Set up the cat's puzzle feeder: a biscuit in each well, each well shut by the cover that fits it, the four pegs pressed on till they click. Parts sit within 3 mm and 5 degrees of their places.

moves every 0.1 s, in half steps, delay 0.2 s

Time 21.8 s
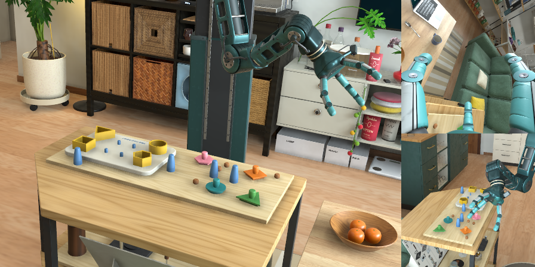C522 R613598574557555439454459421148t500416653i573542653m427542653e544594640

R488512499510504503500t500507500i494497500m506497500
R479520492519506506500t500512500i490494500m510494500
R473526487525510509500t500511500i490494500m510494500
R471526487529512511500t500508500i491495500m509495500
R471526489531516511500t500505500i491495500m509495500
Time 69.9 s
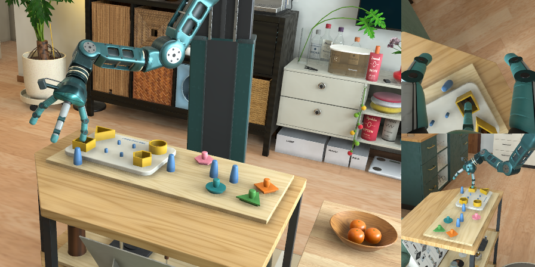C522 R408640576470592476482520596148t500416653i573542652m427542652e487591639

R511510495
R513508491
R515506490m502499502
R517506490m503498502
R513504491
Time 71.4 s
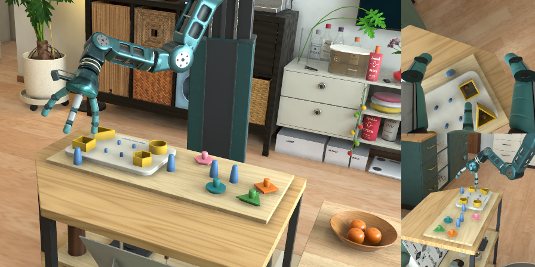C522 R417634582469592475482520596148t500416653i573542652m427542653e495596644

hold
hold
hold
R497502490
R486504476
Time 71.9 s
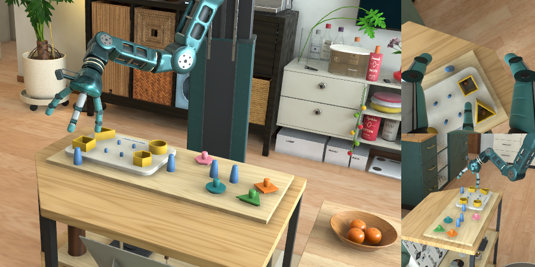C522 R418634584469592476482520596148t500416653i573542652m427542653e496597645

R472506463
R464510456
R474522463
R488534479
R499534492
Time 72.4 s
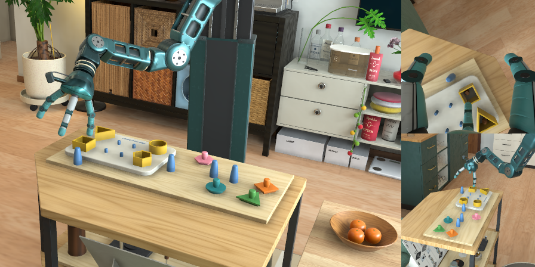C522 R412635577469592476482520596148t500416653i573542652m427542653e490593640

R504522498
R506512501
hold
R505508509
R503508514m500500499
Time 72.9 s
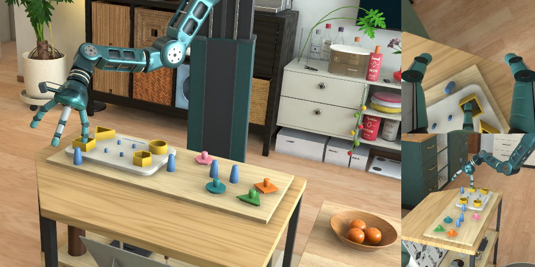C522 R409641574469592476483520596148t500416653i573542652m427542653e487591638

R503506512
R505504507
R506494503
R508482503
R519470510
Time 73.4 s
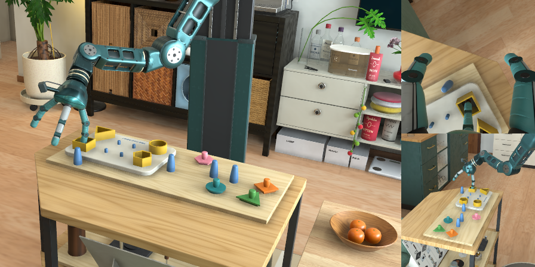C522 R409641576470592476483519597148t500416653i573542652m428542652e487592639

R530466519
R527478515
hold
hold
hold
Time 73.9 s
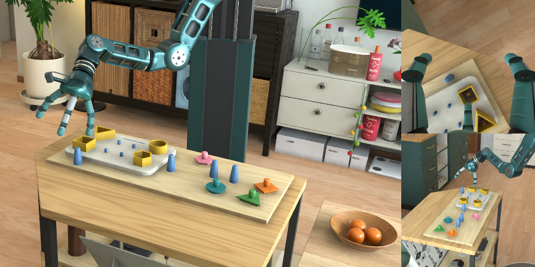C522 R412635579469592475482520596148t500416653i573542652m427542652e491594641

hold
hold
R506500501
hold
R504502502
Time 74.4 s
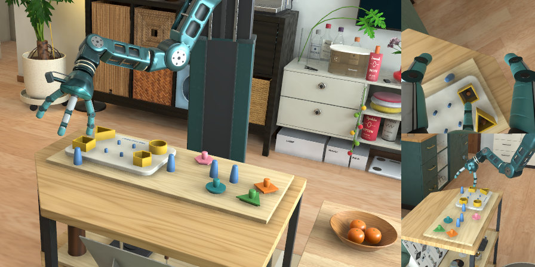C522 R412635579469592476482520596148t500416653i573542652m427542652e491594641

R507502511
R511500525500504500500
R515500548500508500500
R519502564502510500500
R522502577502512500500
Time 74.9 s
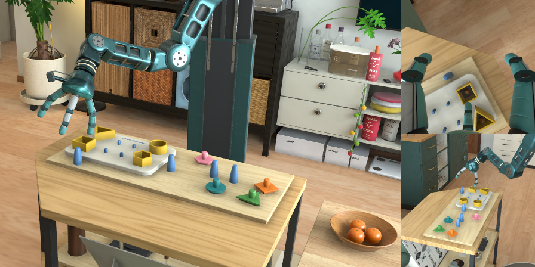C522 R413635582469592476483520597148t500416653i573542652m427542652e492595643

R522506577500512500500
R518520558500508500500
R513532534502504500500
R509534513
R506526503
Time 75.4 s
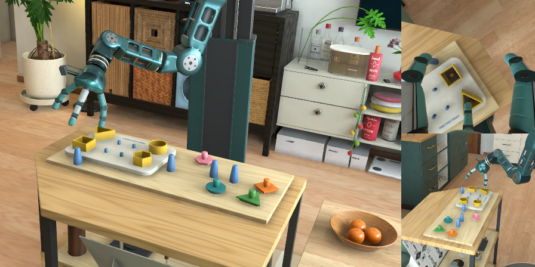C522 R417636600467592478492520598148t500416653i573542652m427542652e502600652

R504514498
R504510500m501500501
R502510504
R497508508
R497508508
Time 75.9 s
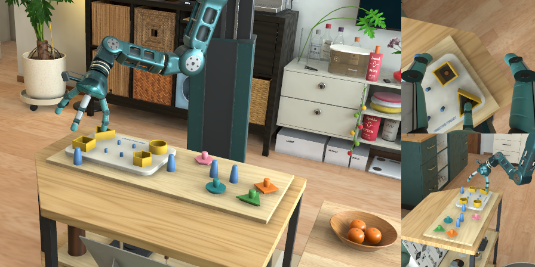C522 R418640602467592480493519598148t500416653i573542652m427542652e503601652

R499506506
R502496504m498501500
R506484501
R519474496m496502499
R531472493m496502498
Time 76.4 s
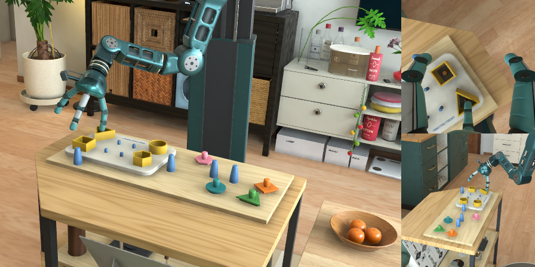C522 R417640603468592480494519598148t500416653i573542652m430540654e503601653

R525482495m499501499
R513494495500500500500
Rm501499500
hold
R502502498
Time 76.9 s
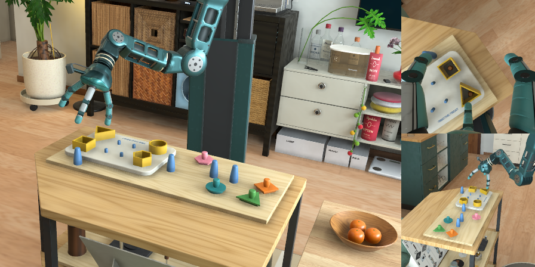C522 R421635603467592479493519598148t500416653i573542652m426543652e505601653

hold
hold
R492504499
R480508498
R480522498
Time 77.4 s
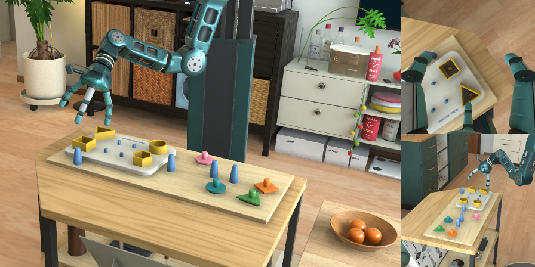C522 R421635602467592479493520598148t500416653i573542652m427542652e505601653

R490534499
R498534498
R502524498
hold
R506508499
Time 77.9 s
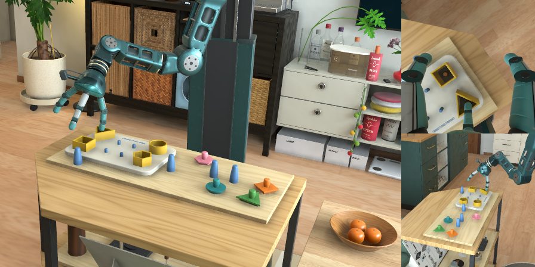C522 R416640602467592479493520598148t500416653i573542652m427542652e502601652

R507508489
R508508481
hold
R507504491
R507494495
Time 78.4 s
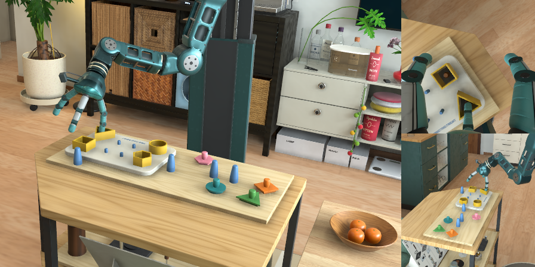C522 R416641601468592480494519598148t500416653i573542652m427542652e502600652

R508482499
R519470508
R530468517
R525480513
hold
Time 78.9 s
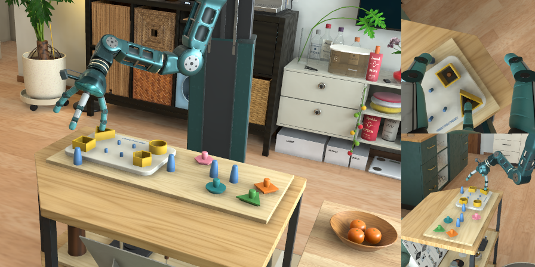C522 R418638600467592479493519598148t500416653i573542652m427542652e503601652

hold
R502502498
hold
hold
hold
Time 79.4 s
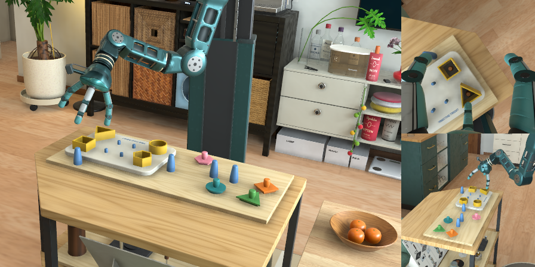C522 R420635602467592479493520598148t500416653i573542652m427542652e505601653

R514502485500498500500
R525502468500494500500
R542502448502486500500
R554502431502480500500
R565502416500472500500
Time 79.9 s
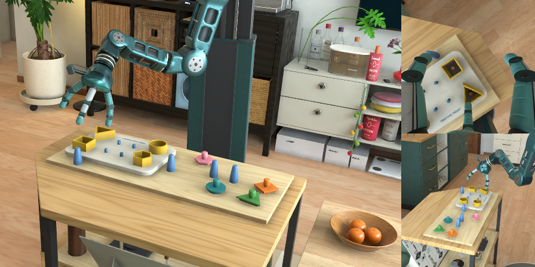C522 R423635600467592479492520598148t500416653i573542652m427542652e506601653

R572502411500468500500
R576502409500466500500
R576502407500464500500
R576502409498464500500
R578502412498468500500
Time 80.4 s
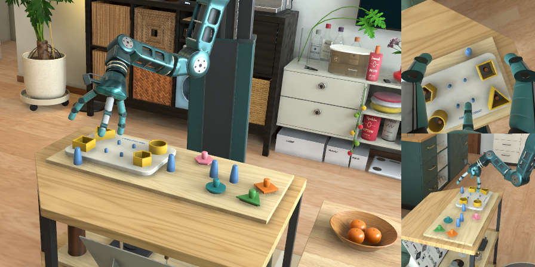C522 R438635579473592472468519593148t500416653i573542652m427542652e507601647

R575502413500474500500
R571506419500480498500
R553520439
R534534459
R518536482500500500500
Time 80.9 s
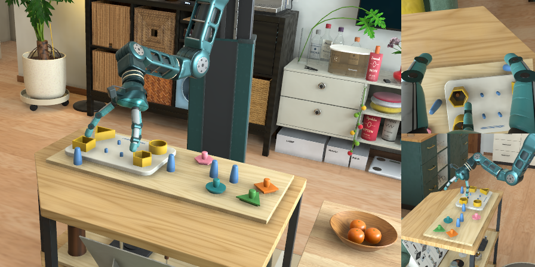C522 R457635556481592466445519582148t500416653i573542652m427542652e507599638

R509530495
R504518500
R504510502
R501510506
R499510510
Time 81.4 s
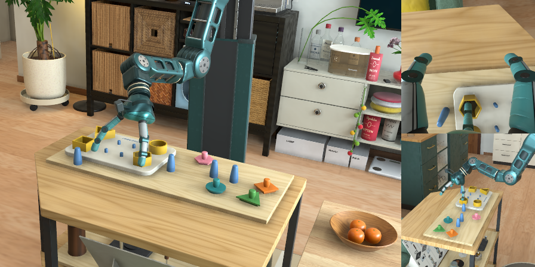C522 R461641550482592466445519581148t500416653i573542652m427542652e507598636

hold
R501506506
R502496504m499501500
R504484504
R510470515
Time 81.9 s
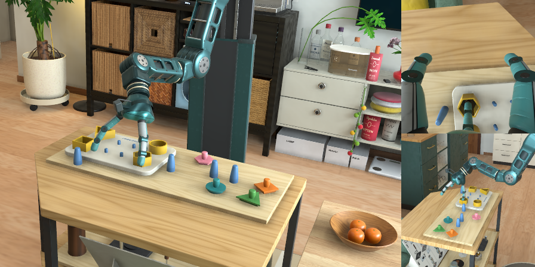C522 R460641551483592466445519581148t500416653i573542652m428542653e507598636

R519468528
R516480522
hold
R504502498
hold
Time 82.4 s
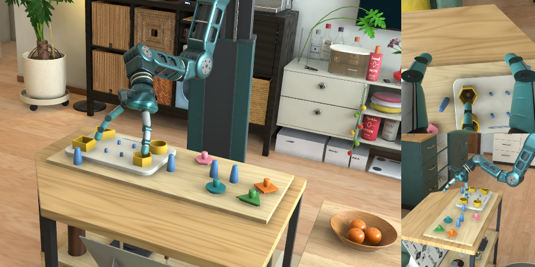C522 R462635556482592465444520581148t500416653i573542652m427542652e509600639

hold
hold
R511500513
R517500530
R527500553
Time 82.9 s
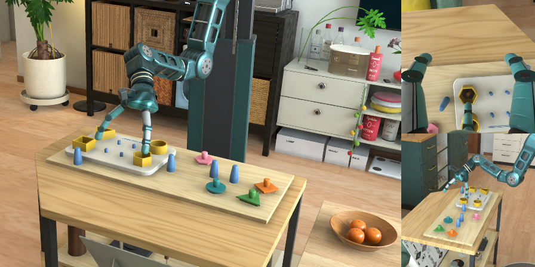C522 R462635556482592465444520581148t500416653i573542652m427542652e509600639

R535500570500502500500
R542500583
R543498585502502500500
R538500574502502500500
R532502558
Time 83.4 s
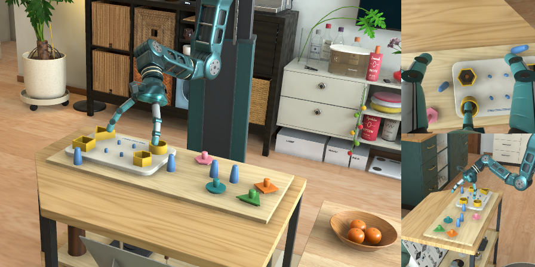C522 R469634570482592465445520581148t500416653i573542652m427542652e518604652

R524504539
R518504524
R509504511
R506504501
hold
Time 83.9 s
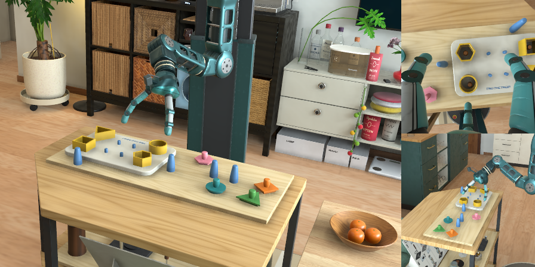C522 R475633585482592465446520582148t500416653i573542652m427542652e528604662

hold
hold
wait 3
R504506496
hold
hold
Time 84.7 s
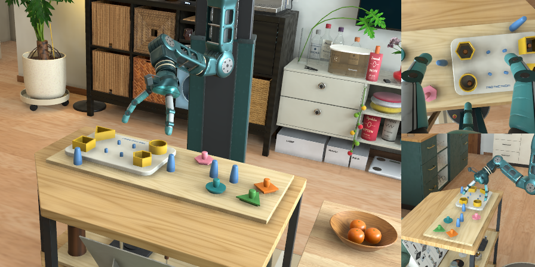C522 R475634585482592466446520582148t500416653i573542652m427542652e528604663

hold
R499504486
R491506475
R478508459
R473514451
R480528460
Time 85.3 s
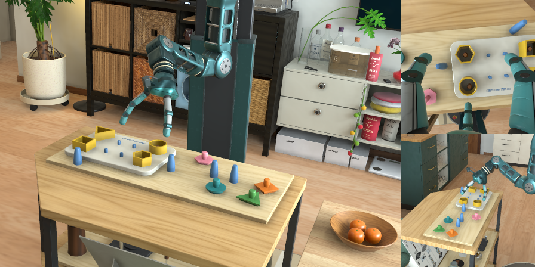C522 R474634582482592466446520582148t500416653i573542652m427542652e526604661

R491538475
R499536490
R502524496
R506514499
hold
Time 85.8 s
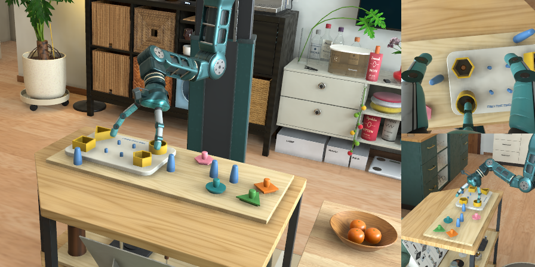C522 R469641575482592466446520582148t500416653i573542652m427542652e521604655

R505512490
R506510483
R508510485
R507506493m503498501
R506496497
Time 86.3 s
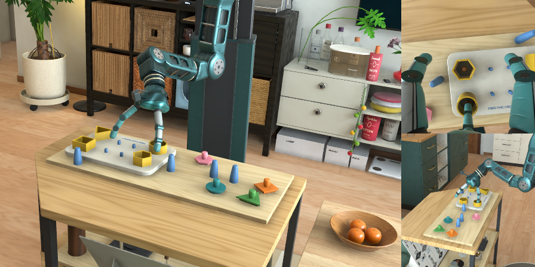C522 R469641574482593467446519582148t500416653i573542652m424544651e520604654

R506484501m504498501
R513472513m501499501
R519470526
R518480522m499501500
hold
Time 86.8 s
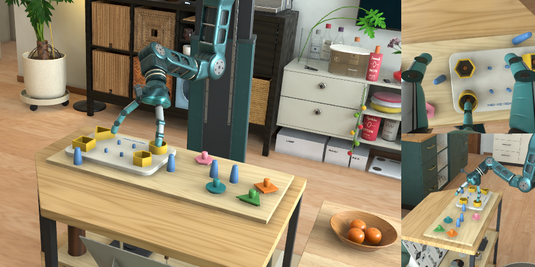C522 R470637575482592466446520582148t500416653i573542652m428542653e521604655

hold
hold
hold
hold
hold
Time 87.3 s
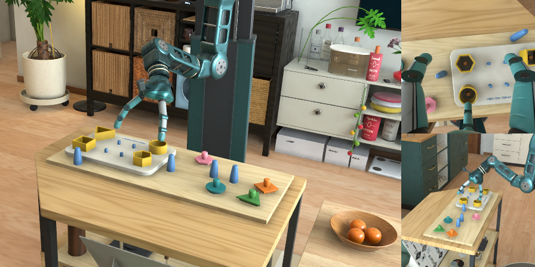C522 R471635577482592466446520582148t500416653i573542652m427542653e522604657

R511502493t500506500i494497501m505497500
R517500488t500511500i490494501m510495500
R528498481502498500500t500511500i489494500m510494500
R539498474504496498500t500509499i491495499m509495499
R552500465504494496500t500506499i491495499m509495499
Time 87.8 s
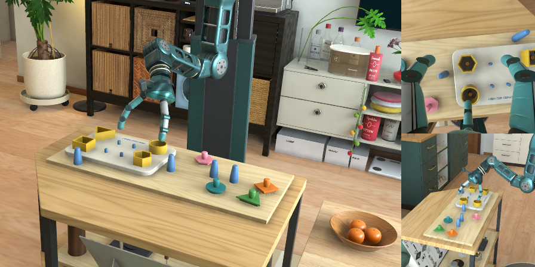C522 R473634576482592466446520582134t500424653i565538653m435538653e523604657

R561502458504492496500t500505500i490494500m509495500
R567504453504492496500t500505500i489494500m510494500
R574504449504492496500t500507500i489494500m511494500
R578502448505490494500t500508500i490494500m510494500
R580502446505490494500t500509500i489494500m510494500
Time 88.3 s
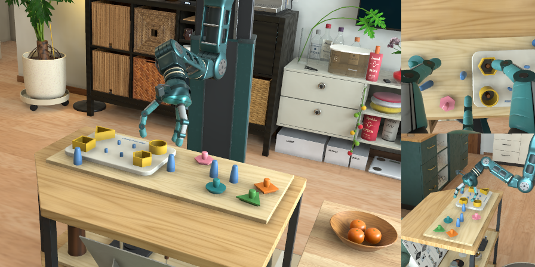C522 R487634566486594468441518579105t500435652i550529652m449530653e522604653

R582504446505490494500t500509500i489494500m510494500
R582504444505490494500t500509500i490494500m510494500
R580506446505490494500t500508500i490494500m510494500
R576512450505490494500t500510500i490494500m510494500
R565524459503492494500t500512500i490494500m511494500
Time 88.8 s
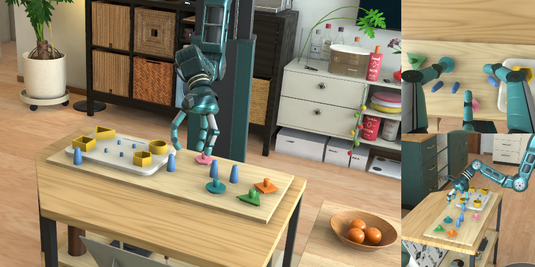C522 R507634552493595471435518574072t500449652i535520652m464521653e522603644

R554536465503492494500t500512500i490494500m511494500
R537544476503492494500t500512500i496497500m506497500
R522544486t500512500i495497500m505497500
R511536493500496498500t500512500m503498500
R506526499t500503499i494496498m506496498
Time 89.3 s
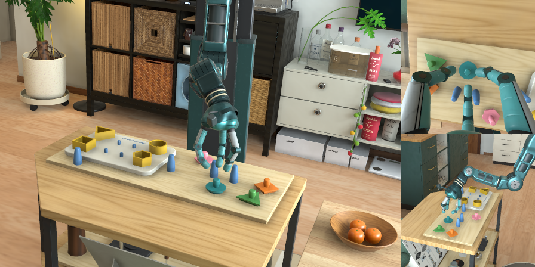C522 R520642543499596474431519570041t500466652i522513653m477513653e523600635

R502514498t500512495i482490491m518489491
Rt500503500i501500500m500500501
Rt500507498i494496497m506496497
Rt500496503i509505504m491505504
Rt500498502
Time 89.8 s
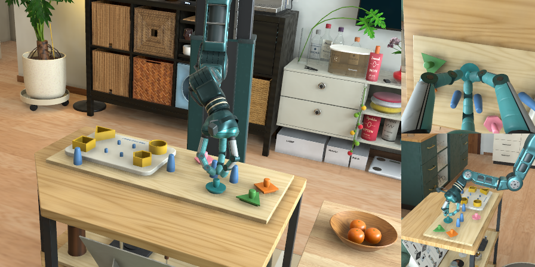C522 R521646543500596473430519569017t500479651i513507649m487507650e523600635

Ri507504503
R502504500
hold
hold
hold
R502506498506500501500
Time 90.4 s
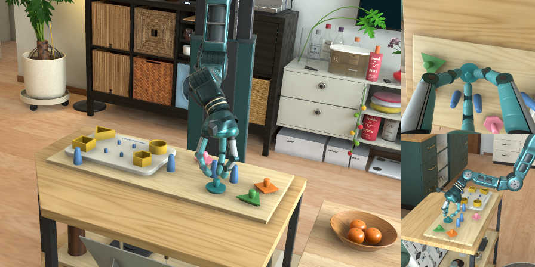C522 R521646543500596473430519569028t500477653i519511652m481511652e523600635

R502510498510500499500
R504512496516500500500
R502516496520500500500
R503516494524500503500
R502516496524500503500
R504516496520500500500
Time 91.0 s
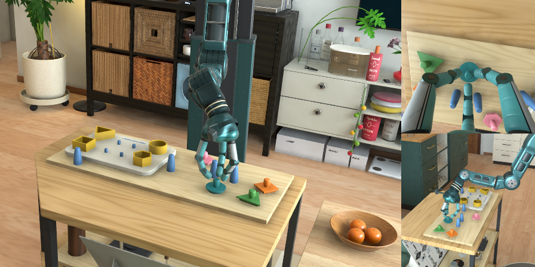C522 R521648543501599483430512570028t500477653i519511652m481511652e523598629

R502516496516500500500
R502516498512500501500
R502516498
hold
hold
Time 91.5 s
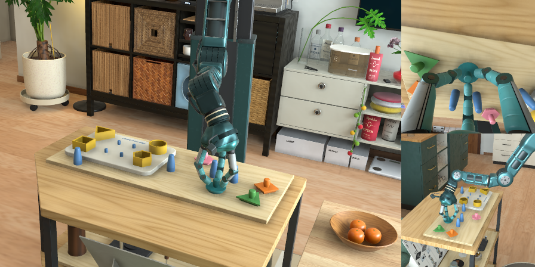C522 R521651543500600500430500571028t500477653i519511652m481511652e522594620

hold
Rt500506500i496498500m504498500
hold
Rt500506500i496498500m504498500
Rt500506500i496498500m504498500
